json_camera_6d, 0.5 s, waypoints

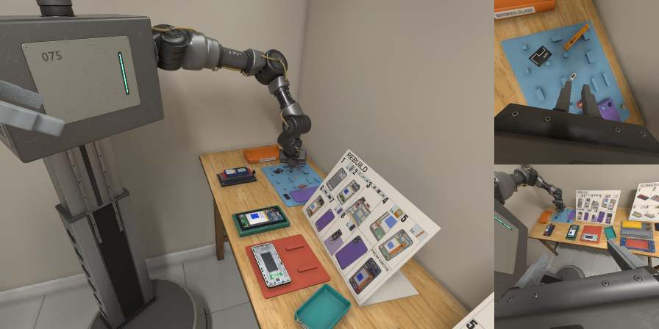R -276 -71 368, 59 22 78, 67 41 -62, 110. L 217 13 1237, 25 48 84, 94 6 -32, 20. Base. Camera 719, 2 -86 -51
{"right": {"position": [-0.276, -0.071, 0.368], "rotation": [0.455, -0.886, -0.093, 0.670, 0.410, -0.619], "gripper": 0.110}, "left": {"position": [0.217, 0.013, 1.237], "rotation": [0.206, -0.874, 0.441, 0.945, 0.061, -0.322], "gripper": 0.020}, "base": [0.000, 0.000, 0.000]}

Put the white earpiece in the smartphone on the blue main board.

{"right": {"position": [-0.276, -0.071, 0.368], "rotation": [0.455, -0.886, -0.093, 0.670, 0.409, -0.619], "gripper": 0.110}, "left": {"position": [0.228, 0.012, 1.272], "rotation": [0.468, -0.862, 0.194, 0.788, 0.308, -0.533], "gripper": 0.020}, "base": [0.000, 0.000, 0.000]}
